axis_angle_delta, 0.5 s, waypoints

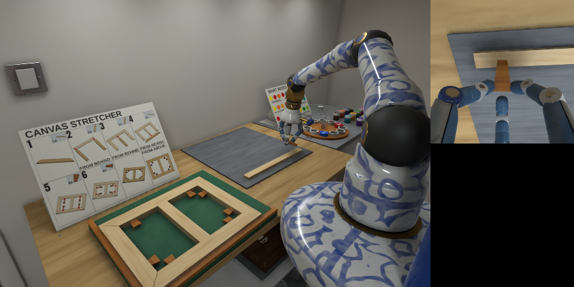R 518 -374 863, 6 -2 -100, 56 83 2, 20, tips 0 -20 147, 16 11 146, -12 6 145. Base. Camera -52 533 1325, 69 -59 -42, -66 -75 -2

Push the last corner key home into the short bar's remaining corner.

position: -0.8 13.5 3.2; rotation: -0.08 -0.56 -0.83 22.1; gripper: 0.5; thumb: 0.0 0.4 -0.1; index: -0.3 -0.6 -0.1; middle: 0.0 0.0 0.0
base: 0.1 0.0 0.0
